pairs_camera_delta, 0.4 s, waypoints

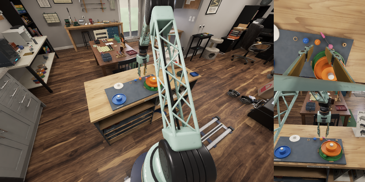R 66 -214 1142, 1 72 69, 89 -33 32, 58. Camera 773, 0 -71 -70

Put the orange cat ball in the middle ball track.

position x=-23 y=+4 z=+25 rotation rx=+0.9 ry=-0.4 rz=+0.4
